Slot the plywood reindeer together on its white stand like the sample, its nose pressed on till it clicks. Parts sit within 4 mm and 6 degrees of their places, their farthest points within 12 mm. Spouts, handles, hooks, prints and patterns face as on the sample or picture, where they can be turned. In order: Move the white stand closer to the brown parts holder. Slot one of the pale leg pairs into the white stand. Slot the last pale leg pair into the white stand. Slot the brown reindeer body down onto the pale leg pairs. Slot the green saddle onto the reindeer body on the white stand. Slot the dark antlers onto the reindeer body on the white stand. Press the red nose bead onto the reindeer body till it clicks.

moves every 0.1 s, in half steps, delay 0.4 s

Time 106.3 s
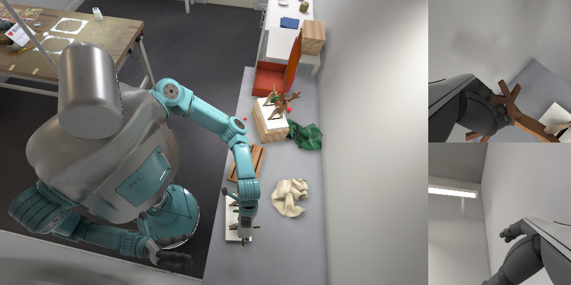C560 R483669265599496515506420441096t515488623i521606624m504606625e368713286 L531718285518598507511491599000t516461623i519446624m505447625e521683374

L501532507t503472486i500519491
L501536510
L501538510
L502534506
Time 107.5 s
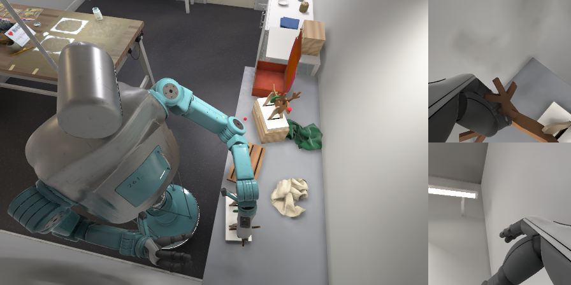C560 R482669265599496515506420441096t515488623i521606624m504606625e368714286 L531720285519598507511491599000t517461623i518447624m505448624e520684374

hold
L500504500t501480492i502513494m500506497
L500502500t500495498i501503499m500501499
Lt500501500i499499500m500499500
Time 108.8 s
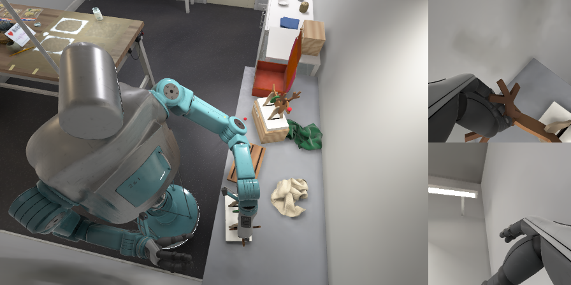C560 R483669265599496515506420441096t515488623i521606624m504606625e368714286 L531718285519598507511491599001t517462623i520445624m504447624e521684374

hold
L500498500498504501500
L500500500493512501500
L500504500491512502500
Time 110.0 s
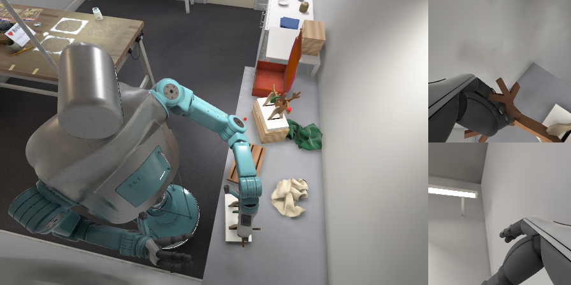C560 R482669265599496515506420441096t515488623i521606624m504606625e368713286 L531719284518598500518497598000t518461623i521446624m505447624e520684377

L498518501494500499500
L500520500492500499500
L501524502
L500524503
Lt501472487i499517492
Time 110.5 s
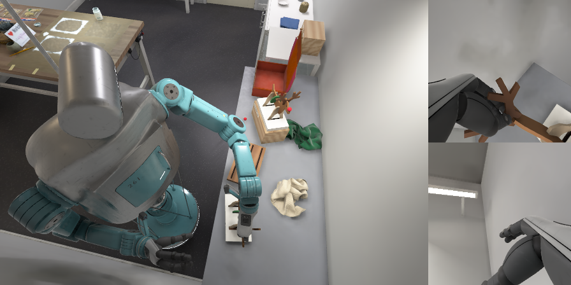C560 R483669265599496515506420441096t515488623i521606624m504606625e368714286 L531719284519598497518499598000t518461623i521446624m505447624e520685378

hold
L500524503
hold
R506504501501498502500t500505501i500495501m500495500 L498522501
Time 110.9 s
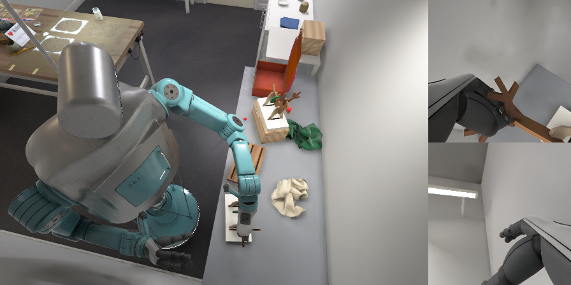C560 R482669265599496515506420441096t515488623i521606624m504606625e368714286 L531719284520598494518502598000t518461623i521446624m505447624e520686379

R512510505504496505500 L498518501
R520518509506492510500i500495501m500495500 L500516503
R526526512509488514500t500506500i500495500m500495500 L500512503
R530532517511484517500t500506500i500495500m500495500 L498508501
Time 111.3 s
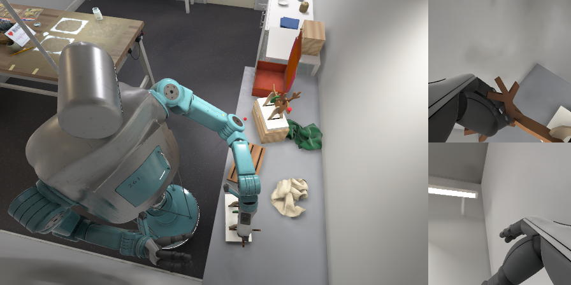C560 R483669266599496515506420440096t515489623i521604625m504605625e368714286 L531719284520598494518502598000t518461623i523446624m505447624e520686379

R532536523512482521500t500506500i500496500m500495500 L498508501
R532538526514480523500t500506500i500496500m500495500 L500506500
R532542528515480524500t500506500i500495500m500495500
R530544530513480525500t500506500m500495500
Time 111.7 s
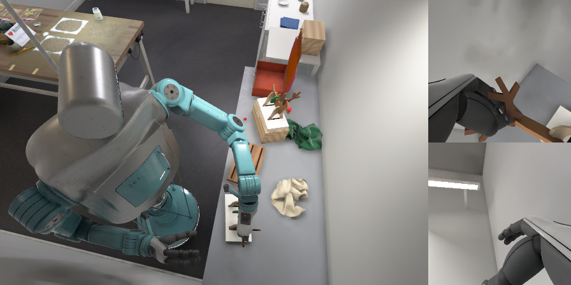C560 R488675269597504523519425437085t515497624i521596626m504598625e370714285 L531719284519598495518502598000t518461623i523446624m505447624e520686379

R528542531513480525500t500506500i500496500m500495500
R527544532513480525500t500506500i500495500m500495500
R525544534512480524500t500505500m500495500
R523544533511482525500t500505500i500495500m500495500
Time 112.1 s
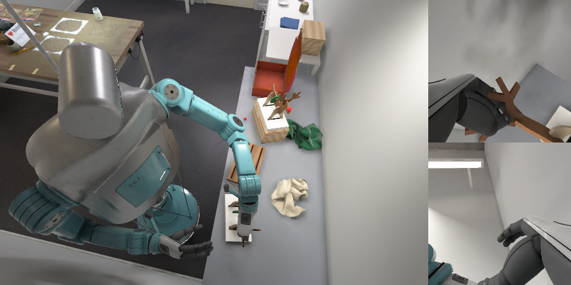C560 R494684276591518539540437434072t515504624i521591625m504592625e374715283 L531718284519598495518501598000t518461623i523446624m505447624e520685379

R519544536510482528500t500505500i500495500m500495500
R518544537510482528500i500495500m500495500
R516544538509482526500t500504500i500495500m500495500
R515546540507482528500t500504500i500495500m500495500
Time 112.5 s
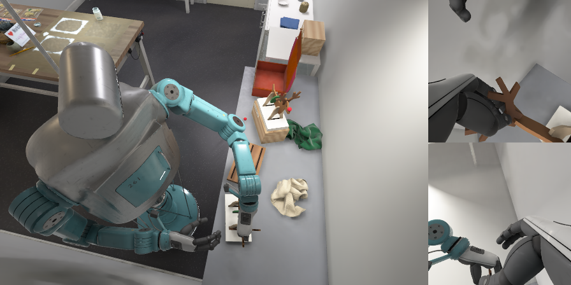C560 R499694284580529553560452436060t515510624i521586625m504586625e379716281 L531718284519598495518501598000t518461623i523446624m505447624e520685379

R516546541506480529500i500495500m500495500e530498470
R516546544503480529500t500503500i500495500m500495500e534498466
R516546544500482528500t500504500i500495500m500495500e537496466
R517546546497482528500i500495500m500495500e543494467
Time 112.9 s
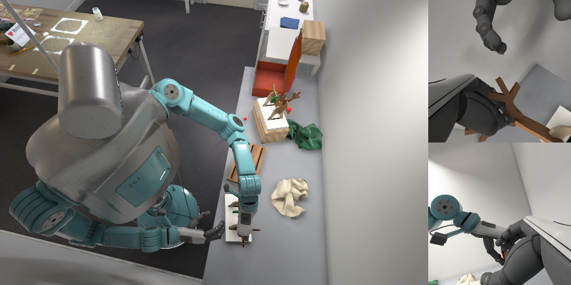C560 R502704293564540565576470443049t515515624i521579625m504580625e384716280 L531718284519598495518501598000t518461623i523446624m505447624e520685379

R520546546493480526500t500504500i500495500m500495500e552490462
R526544546490480522500t500504500i500495500m500495500e560488466
R534542547483480517500t500504500i500495500m500495500e567486478
R538536546478480511500t500504500i500495500m500495500e573480478
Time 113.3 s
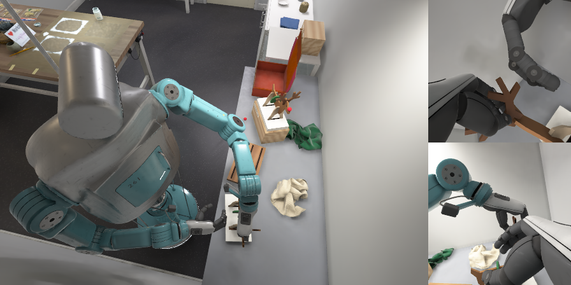C560 R505714303545551573588488454039t515519624i521573625m504574625e392715273 L531718284519598495518501598000t518461623i523446624m505447624e520685379

R542530541474482503500t500504500i500494500m500495500e572478484
R544524531472484497500t500504500i500494500m500495500
R544518528472484495500t500504500i500494500m500495500
R542514522472484492500t500504500i500494500m500495500e557474494
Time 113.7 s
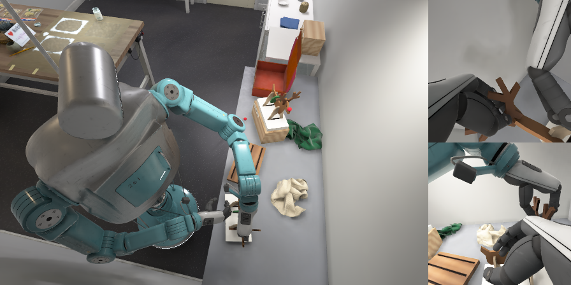C560 R511724313526565572595496469028t515523624i521567626m504567625e406712267 L531718284519598495518501598000t518461623i523446624m505447624e520685379

R541512515473486489500t500504500i500494500m500495500e552472488
R540512508474488488500t500505500i500494500m500495500e545476494
R537512503478490490500t500505500i500494500m500495500
R535512495484492493500t499505500i500494500m500495500
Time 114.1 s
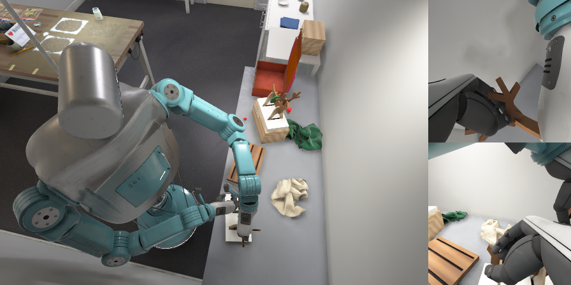C560 R520729319521578560598488482017t516528624i521560626m504561625e420707266 L531718284519598495518502598000t518461623i523445624m505447624e520685379

R534514485t499505500m500495500
R529512481499500498500t500505500m500495500e522480492
R515508490t500505500e512488493
Rt500505500
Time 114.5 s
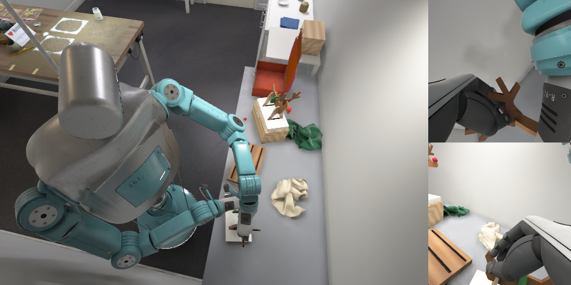C560 R528732319522585548597478493005t515534624i521553626m504555626e428702266 L531718284519598495518502598000t518461623i523446624m505447624e520686379

Rt500505500
Rt501507498i500495498m500498499
R500502497t502514495i499490496m500496498
R499508498t501509496i499493497m500497498
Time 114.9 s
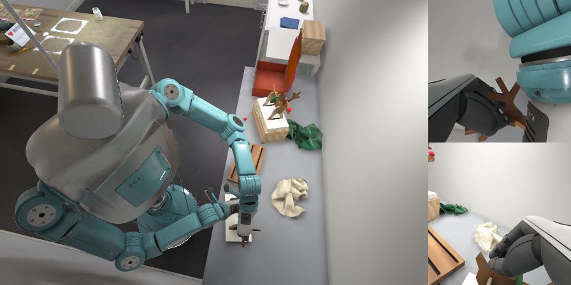C560 R532733317523585547597478493000t515539625i521551626m504550626e431700264 L531718284519598495518502598000t518461623i523446624m505447624e520685379

R500514500t501503499i500497499m500500499
R500516500t501502499i500498499
R500514503 L500506503497500500500
R498512504t501505498i499493498m500497500 L499504508493500501500
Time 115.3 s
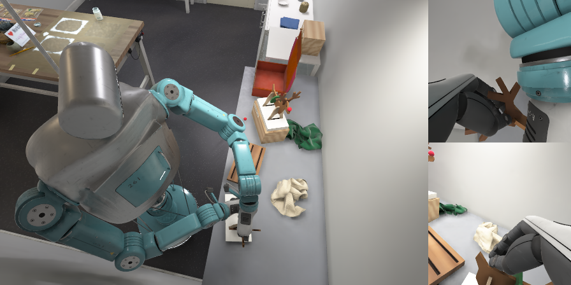C560 R531734317523585547597478493000t515542624i521550625m504549625e431700264 L531718284519598495518502598000t518461623i523446624m505447624e520685379

R498516507t501506498i499492497 L499502511493500501500
R499518508 L499502511493500501500
R498518507 L499502508493500501500
R497518503
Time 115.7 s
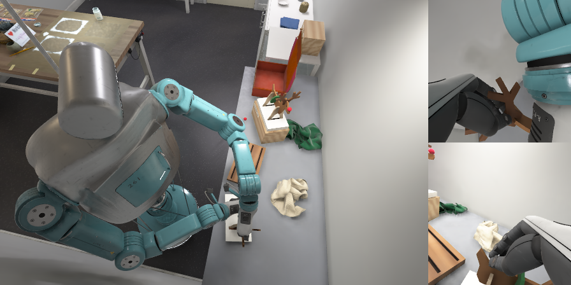C560 R531736318523585547597477493000t515541624i521550625m504549624e431700265 L531718285519598492518504598000t518461623i523446624m505447624e520686381

hold
hold
L500504497498496501500
L501504494498494501500
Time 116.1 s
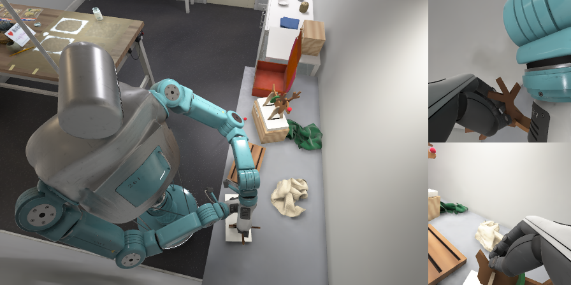C560 R532737319524585547597477493000t515540624i521549625m504548624e431700266 L531718286519597488518508598000t517461623i523446624m505446625e519687384

L501506494500494500500
L500508497500494500500
L499510498t502473487m500512494
L500512500500496500500
L500514503
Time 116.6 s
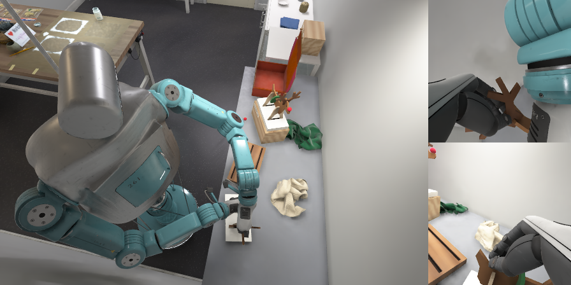C560 R532737319524585547597476493000t515540624i521549625m504548624e431700266 L531718286519597488516509598000t517461623i523446624m505446625e519687384

L500516503
hold
hold
R497516500
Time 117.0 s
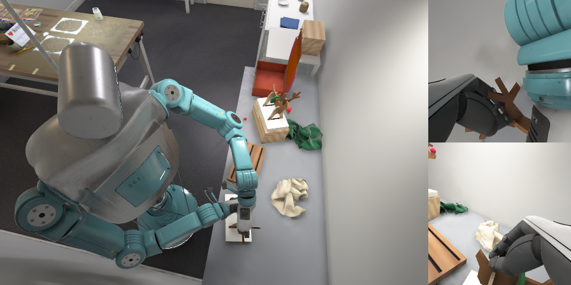C560 R532737319524585547597476493000t515540624i521549625m504548624e431700266 L531719286520597488513509599000t517461623i523446624m503446625e518688384

hold
Lt502479491i498513494m501509495
L501506502t500493498i499504499m501503499
L501502502t500501500i500499500m500499500
L500498503t500501500i500499500m500499500
L500496503t500502500i500499500m500498500
L500496503t500502500i500498500
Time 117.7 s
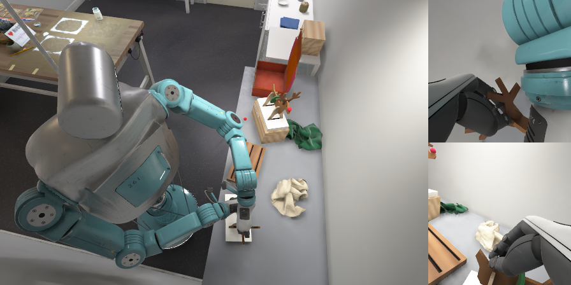C560 R532737319524585547597476493000t515540624i521549625m504548624e431700266 L531719286520597488513509599000t517461623i523445624m503446625e518688385

Li500498499m500498499
hold
Lt498499501i498502501m501504500
Lt498497501i498501501
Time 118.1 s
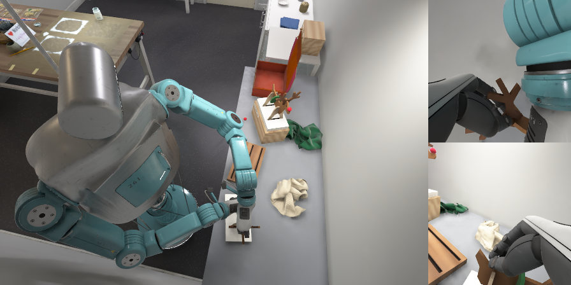C560 R532737319524585548597476493000t515540624i521549625m504548624e431700266 L531719286520597489513509599005t517463624i523443625m503444626e518688385

Li499503500m501502500
Lt500495500i500506500m500498500
Lt500498499i500501500m500502499
Lt501489496i499506497m500506498
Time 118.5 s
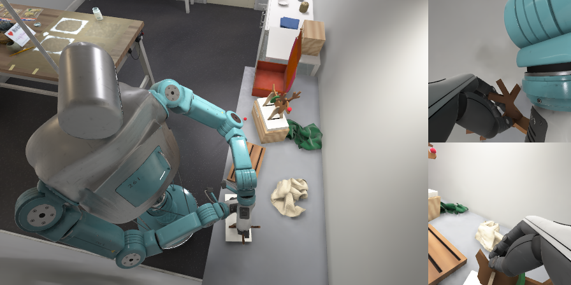C560 R532737319524585548597476493000t515540624i521549625m504548624e431700266 L531718287520597489512509599007t516464624i522442625m504443626e518688385

Lt502480492i499512494m500509497
Lt503474488i499516492m500510495
hold
Lm501510495
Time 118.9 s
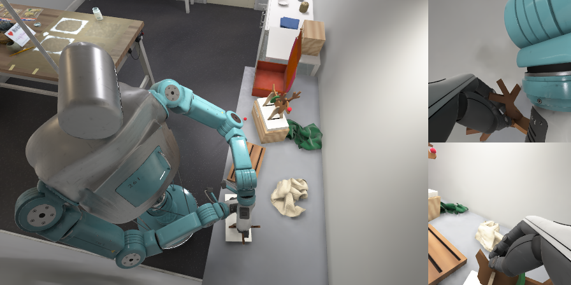C560 R532737319524585548597476493000t515540624i521549625m504548624e431700266 L531718287520597489512509599004t515462625i522443626m504444626e518688385

Lt502476489
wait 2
L502504499
L502508499
L500512500
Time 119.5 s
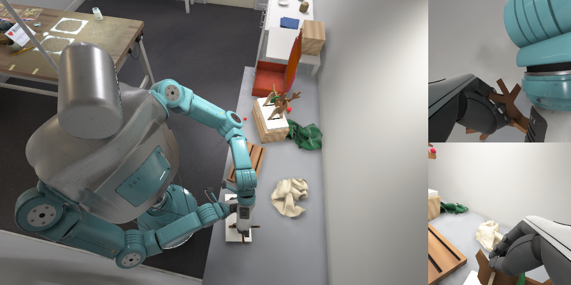C560 R532737319524585548597476493000t515540624i521549625m504548624e431700266 L531718287520597489512509599000t516460624i523444625m504445626e518688385

L500514500
L501514502
hold
hold
L500514503
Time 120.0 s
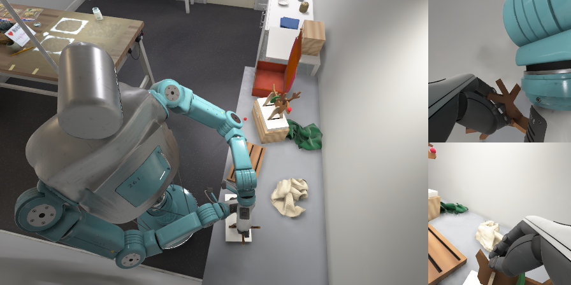C560 R532737319524585547597476493000t515540624i521549625m504548624e431700266 L531719286520597488512509599000t515460624i523445625m504445626e518688385

L501518504
L501520504
L501522504
hold
L501522504
hold
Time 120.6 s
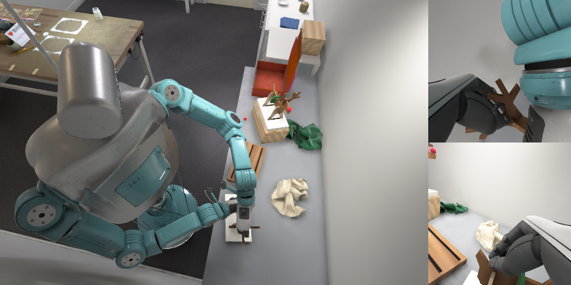C560 R532737319524585547597476493000t515540624i521549625m504548624e431700266 L531719286520597488513510599000t515459624i523444625m504445626e518688385

hold
L501512504t501488496i498508498m501505498
L501502504t500501500i500501500m500501500
R497516500 L503498503i500499500m500499500
L501496502501500504500t500501499i501499499m500499499
L501482502502502514500t500501499i500498499m500498499
L503468500502502527500t500502500i500498500m500498500
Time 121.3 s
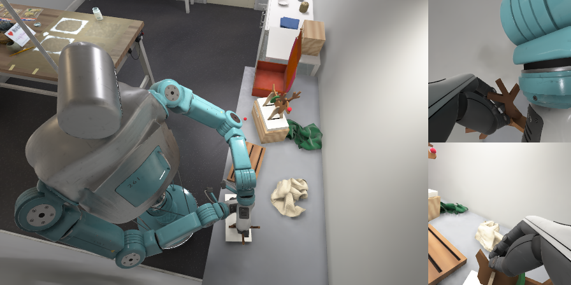C560 R532737319524585548597476493000t515540624i521549625m504548624e431701266 L531719287520597488513509599001t515459624i522443625m504444626e518688385

L504474499502502527500t500503500i500498500m500498500
L503492497502502522500t500501501i498501501m500503500
L502504499t500498501i498503500m500506499
L501506502501500504500i499504500
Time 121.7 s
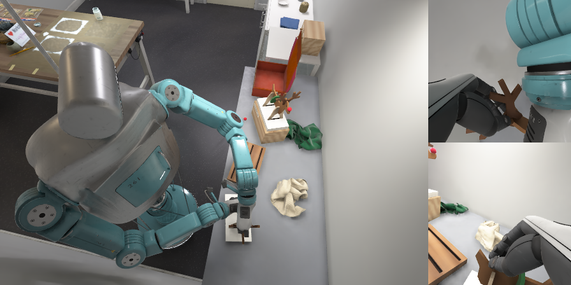C560 R532737319524585548597476493000t515540624i521549625m504548624e431701266 L531716287513599489513509599005t515461623i523441625m504442625e520686384

L501506502t500496500i500505500m500506500
Lt500496500i500504500
Lt500496500i500505500
Lt500499500i500502500
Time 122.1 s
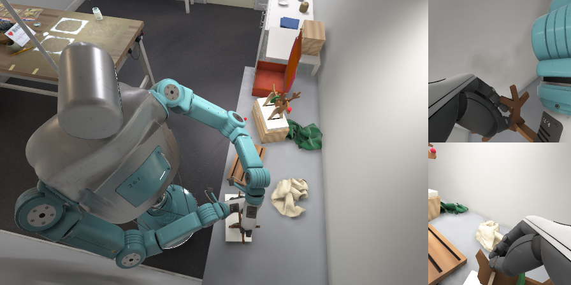C560 R532737319524585548597476493000t515540624i521549625m504548624e431700266 L530715287500600491512509599004t515462624i521442625m504445625e520685383

Lt501494498i500505499m501503499
Lt501488496i499508497m501504498
Lt502485494i499511496m501506497
L503502500t501493498i499505498m500503499
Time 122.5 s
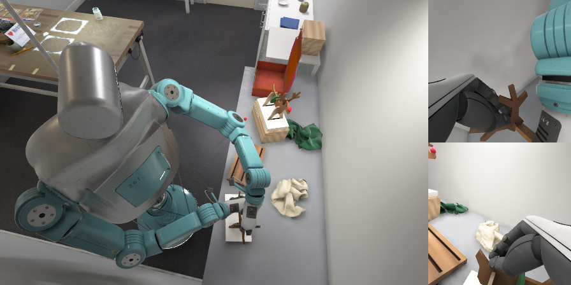C560 R532737319524585548597476493000t515540624i521549625m504548624e431700266 L530715287499600491512509599000t515458625i521446626m504449626e520685383

Lt500498500i500502499m500502500
Lt500499499
hold
Lm500500499
Lm500502499
L501504502500498500500
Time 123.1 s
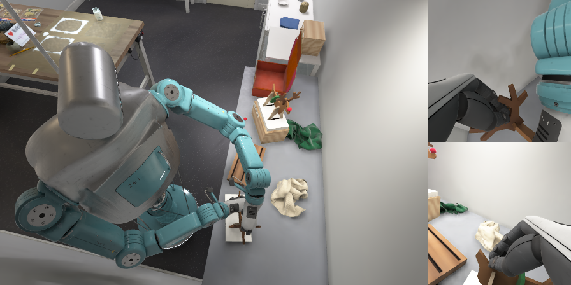C560 R532737319524585548597476493000t514540624i521549625m504548624e431700266 L531715287500600491512509599000t515457624i521447625m504451625e520685383

L503506503500492500500
L505510503500490500500
L504514502m500500499
L501518502
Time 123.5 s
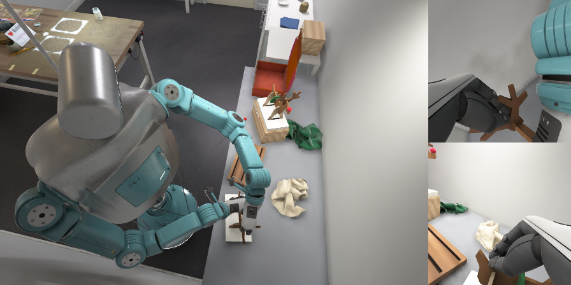C560 R532737319524585548597476493000t515540624i521549625m504548624e431700266 L531715287500600491512509599000t515458624i521447625m504451625e520685383

L500520503
L498520501
L500520500m500499501
L500520500
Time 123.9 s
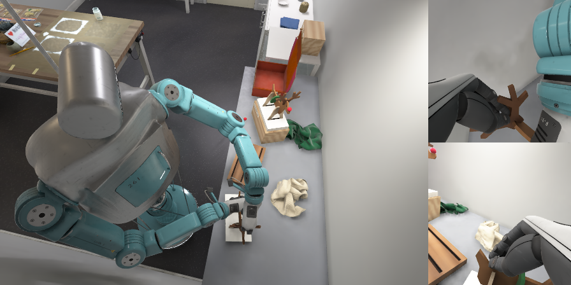C560 R532737319524585547597476493000t514540624i521549625m504548624e431700266 L531716287500599490507510599000t515458624i521448625m504452624e519686384

L500520500
L500524503
L501524502m500500502
L501528502
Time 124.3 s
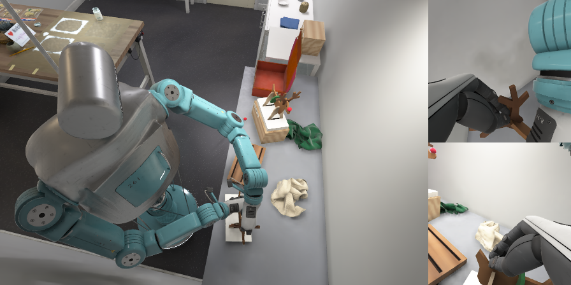C560 R532737319524585547597476493000t514540624i521549625m504548624e431700266 L531718287500599490507510599000t515458624i521449625m504453623e519687384

L501532502
L501534504m499497502
R504502499500500500500 L504502499500500500500
hold
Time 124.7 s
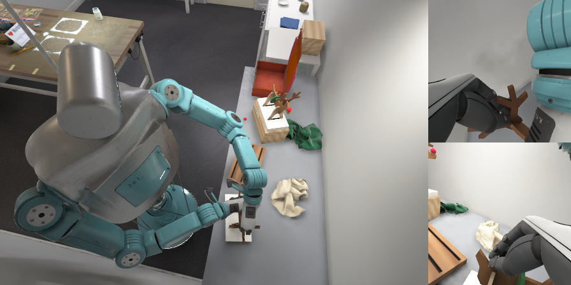C560 R532737319524585547597476493000t514540624i521549625m504548624e431700266 L531719287501599489507511599000t515459624i521449624m505455623e519687384

Lm500496502
hold
hold
Li500501500
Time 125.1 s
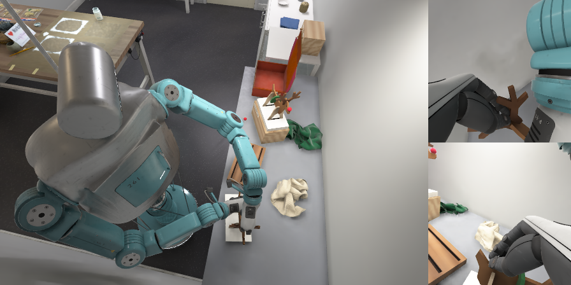C560 R532737319524585547597476493000t514540624i521548625m504548625e431700266 L531718287501599489507511599000t515459624i521449625m504455623e519687384

L500500500
L500486500
L502466499
L500448497
L500442500
